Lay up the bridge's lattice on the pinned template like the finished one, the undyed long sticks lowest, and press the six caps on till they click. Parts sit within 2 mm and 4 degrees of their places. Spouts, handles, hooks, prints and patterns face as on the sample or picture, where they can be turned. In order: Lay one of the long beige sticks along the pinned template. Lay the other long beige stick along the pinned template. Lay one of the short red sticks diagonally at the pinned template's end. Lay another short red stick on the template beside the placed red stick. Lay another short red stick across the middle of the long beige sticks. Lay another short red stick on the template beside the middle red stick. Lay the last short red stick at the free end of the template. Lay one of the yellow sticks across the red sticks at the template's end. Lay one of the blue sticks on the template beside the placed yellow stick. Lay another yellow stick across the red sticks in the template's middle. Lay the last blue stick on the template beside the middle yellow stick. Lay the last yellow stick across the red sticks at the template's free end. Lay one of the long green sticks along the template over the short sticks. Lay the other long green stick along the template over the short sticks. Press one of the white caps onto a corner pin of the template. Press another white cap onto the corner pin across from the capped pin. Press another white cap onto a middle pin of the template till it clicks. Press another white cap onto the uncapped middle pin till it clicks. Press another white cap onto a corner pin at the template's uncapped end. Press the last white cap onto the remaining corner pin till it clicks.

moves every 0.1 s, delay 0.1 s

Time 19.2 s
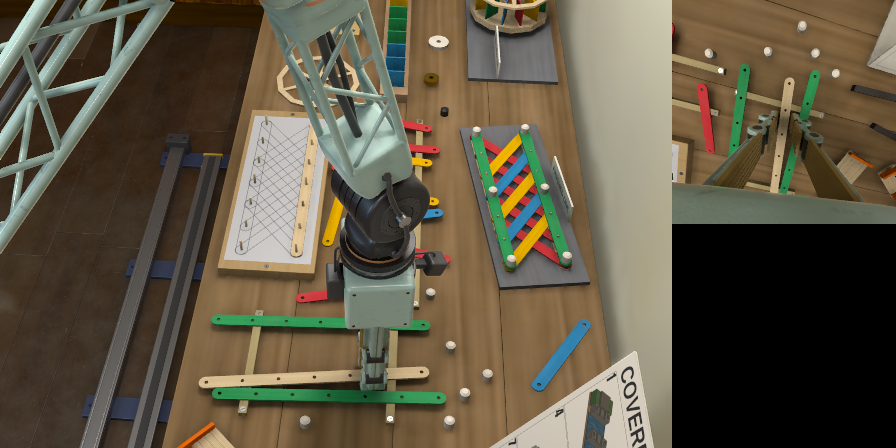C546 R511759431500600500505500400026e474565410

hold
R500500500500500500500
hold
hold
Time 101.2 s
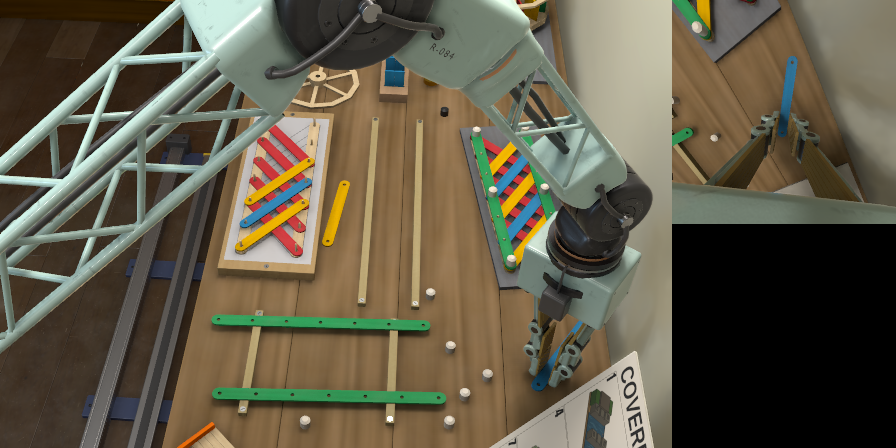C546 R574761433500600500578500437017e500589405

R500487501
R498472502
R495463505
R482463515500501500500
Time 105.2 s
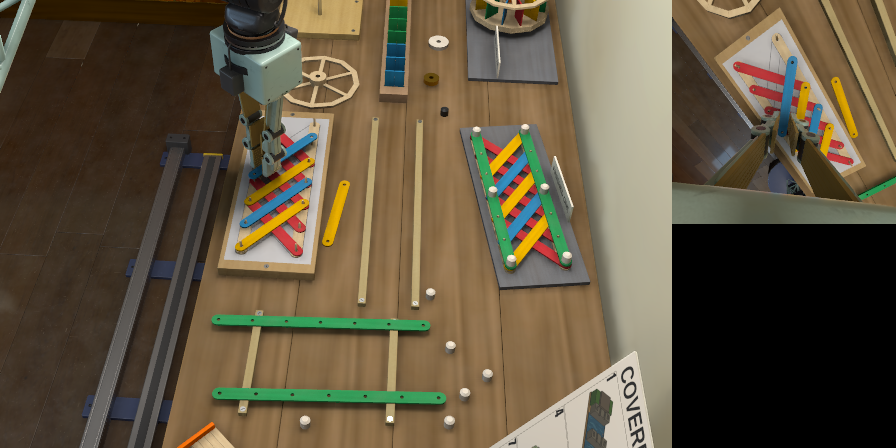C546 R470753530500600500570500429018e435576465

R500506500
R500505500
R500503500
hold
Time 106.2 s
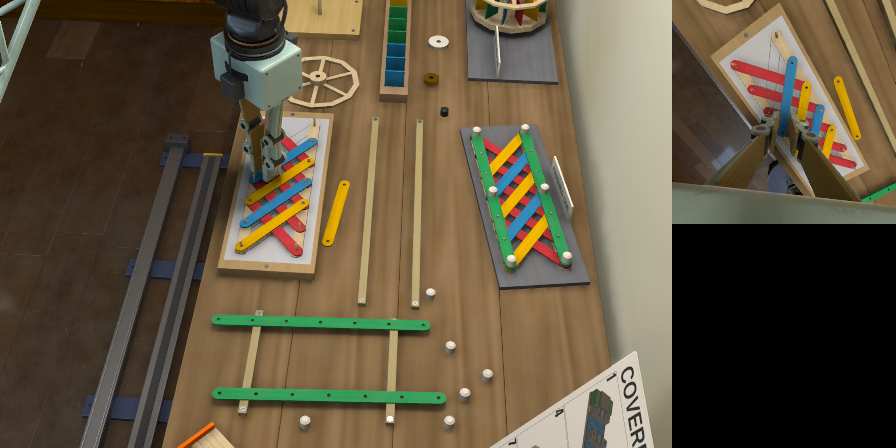C546 R470755530500600500570500429021e435578466

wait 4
R500494500
R501487499
R506477496499496501500
R513473491497491502500
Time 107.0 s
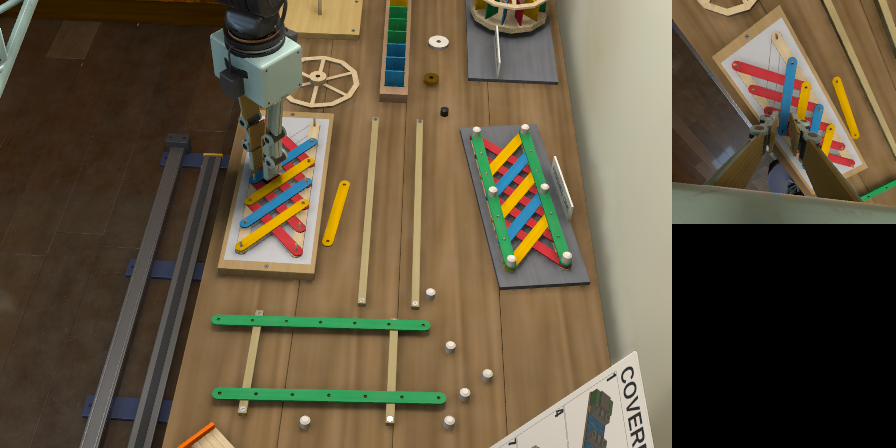C546 R470753530500600500570500429022e435576465

R524478483495486503500
R533487477494483503500
R539495474493481503500
R539500472493481503500
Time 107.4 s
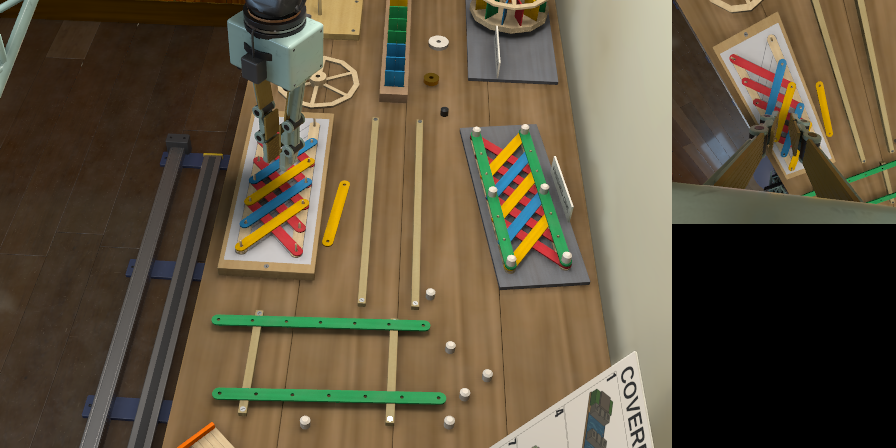C546 R479744524498600495582499442022e439573459

R539505473493481503500
R537510474493481503500
R529519480493484502500
R519526486495487501500
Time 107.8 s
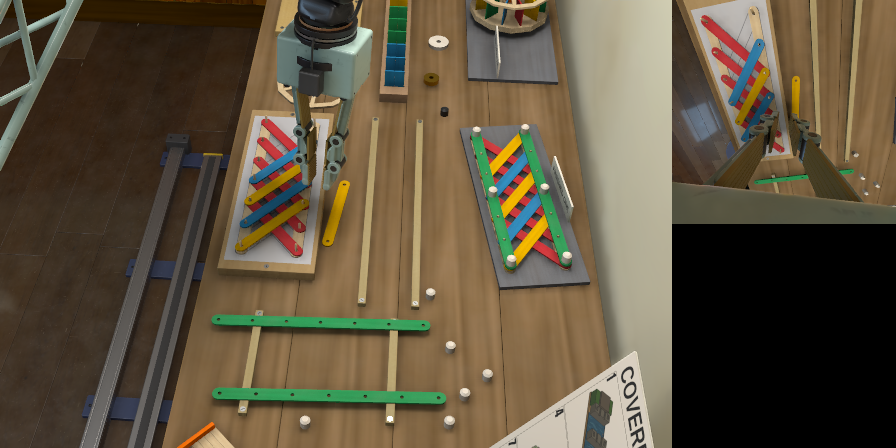C546 R495745512495599485594500467022e450578457

R509526493
R503517498498497499500
R499508501
hold
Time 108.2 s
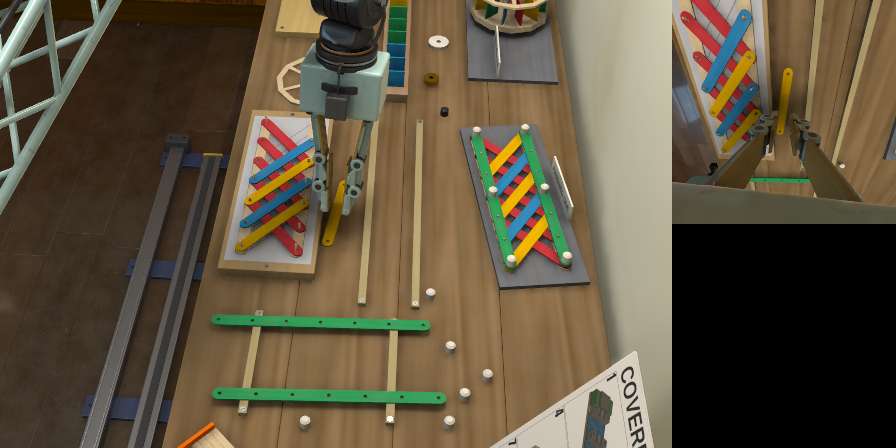C546 R500754509494598480598501479022e456586461

hold
hold
R501500500500500500478
hold
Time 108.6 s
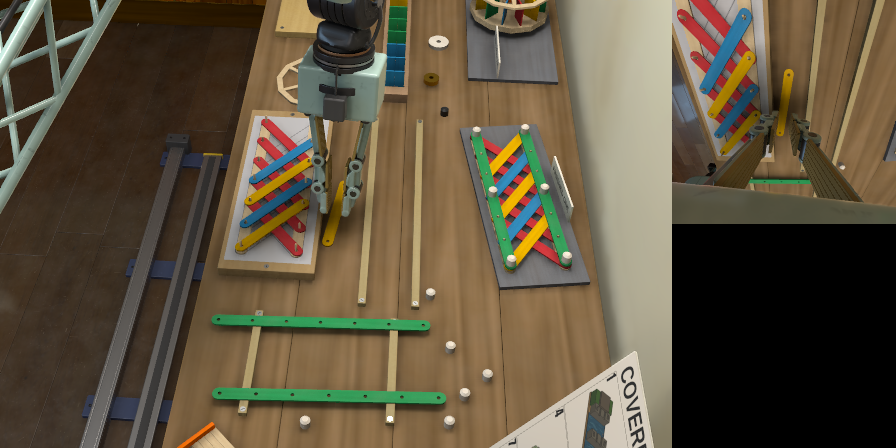C546 R500755509495598479598500479022e455586461

hold
hold
R500501500
R500505500
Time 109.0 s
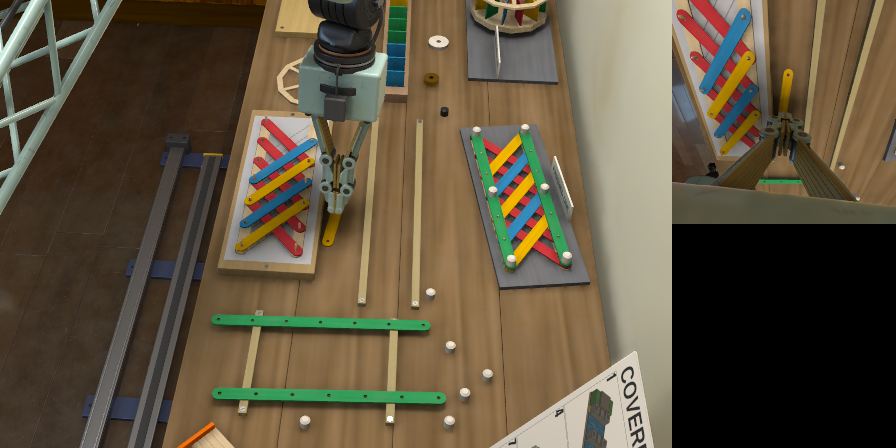C546 R500755509495598479598500479000e455587461

R500510500
R500512500
R500511500
R500508500
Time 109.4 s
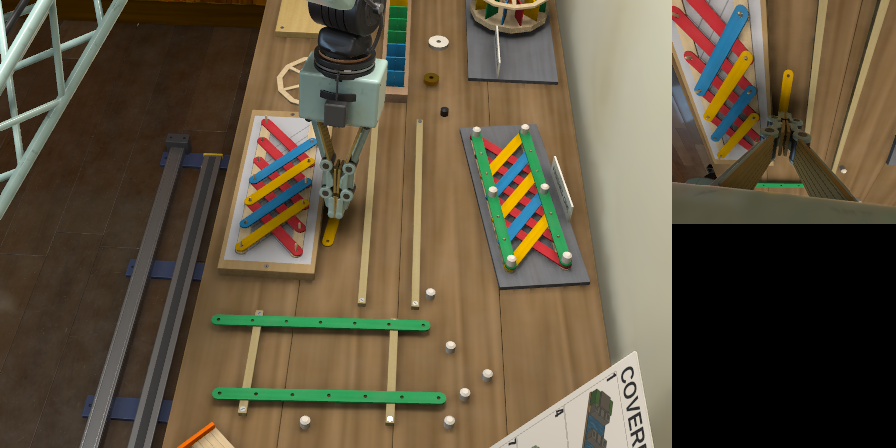C546 R500758509495598479598500479000e456589463

R500506500
R500504500
hold
R503502499
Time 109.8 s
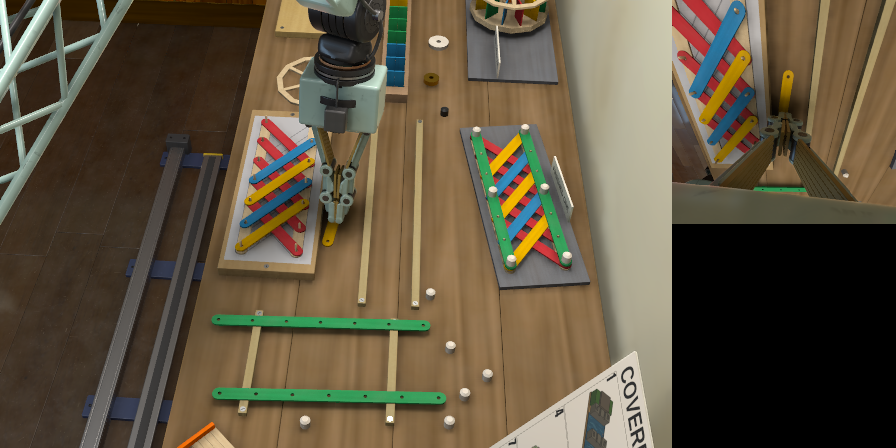C546 R500761509495598479598500479000e457590463

R506502499
R508503498
R508503498
R508503498
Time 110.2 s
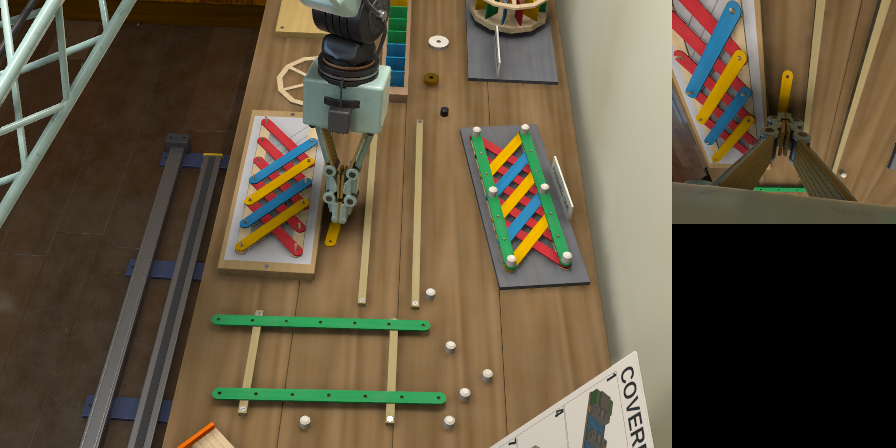C546 R502760509495598480598500479000e458590463

R507503498
hold
R502503499500500499500
hold
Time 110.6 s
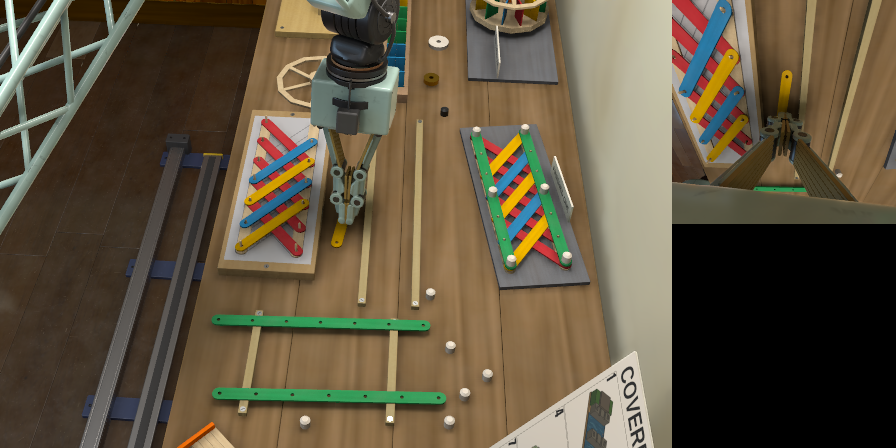C546 R504761508495598480598501479000e459591462

hold
R500498499501500500516
R500493500503500499500
R498488503509500498500
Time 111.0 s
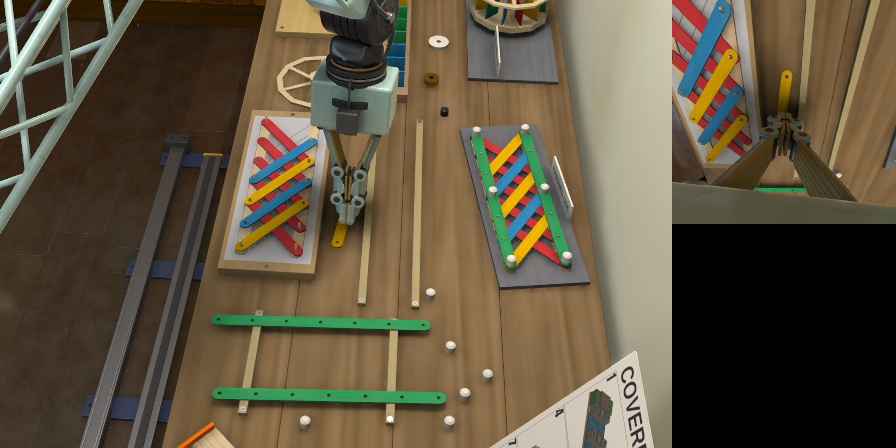C546 R505760508496598481598500479000e459590462

R497486507513500497500
R497487506513500498500
R498491506510500498500
R499496504506500499500
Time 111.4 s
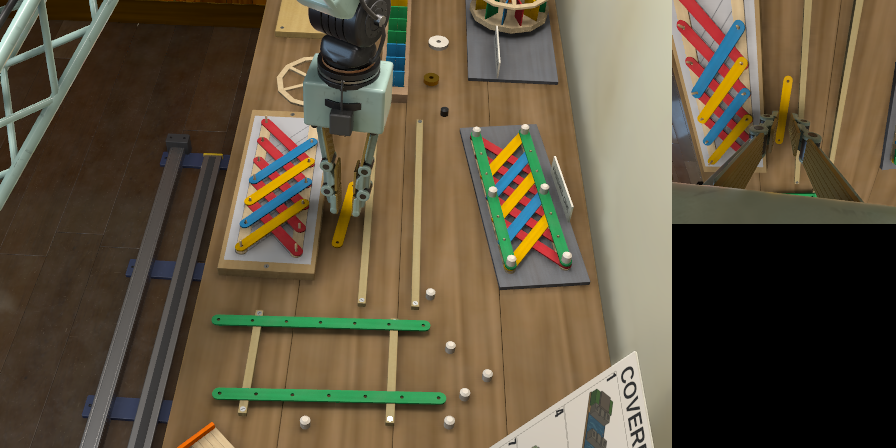C546 R504755510499600495598500479022e456581455

hold
hold
hold
R500505500
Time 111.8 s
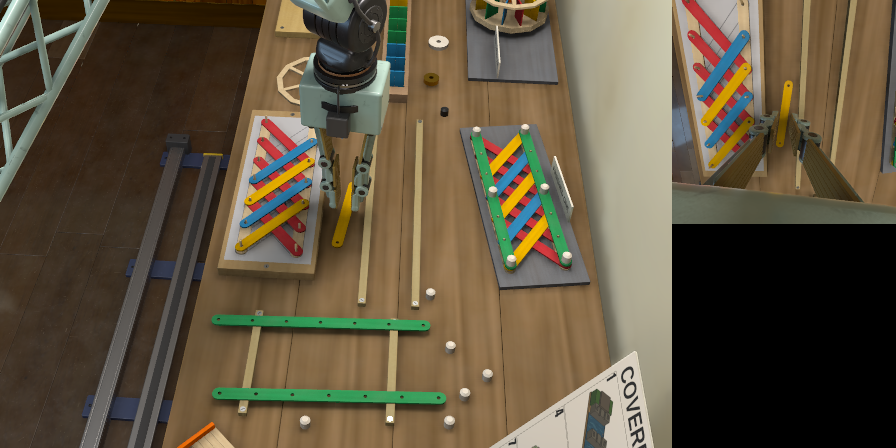C546 R503754511500600500598500479022e456578453

R500511500
R500515500
R500514500
R500512501
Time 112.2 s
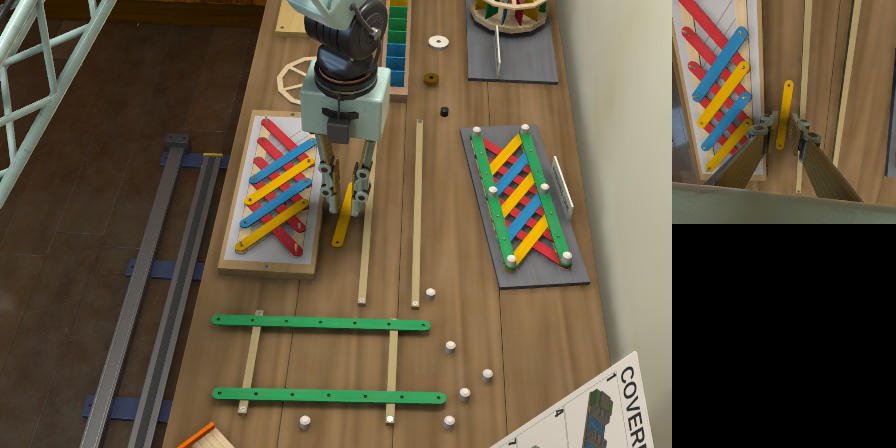C546 R503758511500600500598500479022e457581454

R500509500
hold
R500503500
hold
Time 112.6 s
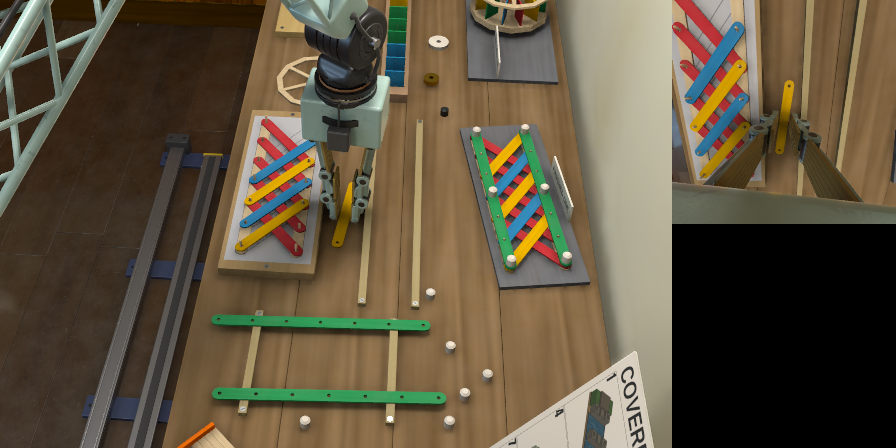C546 R503761511500600500598500479022e458583456

hold
R500503500500500500490
R500503500500500500490
R500503500500500500490
hold
R500502500500500500497
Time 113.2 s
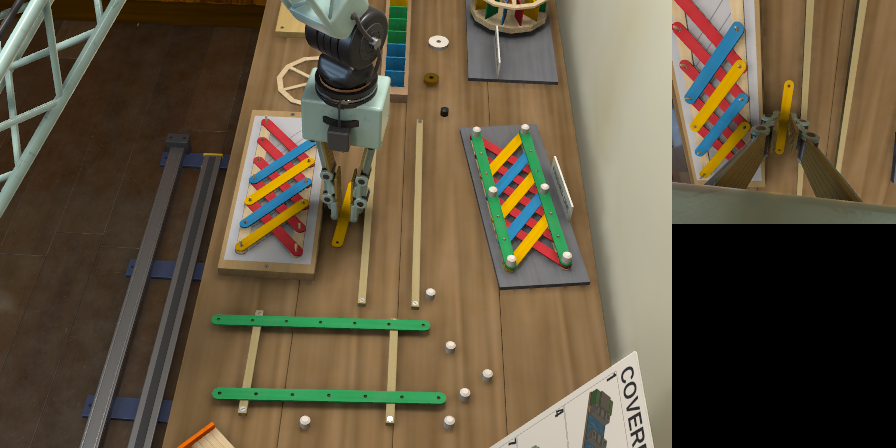C546 R504761511500600500598500479018e458583456

hold
hold
hold
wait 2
R500497500
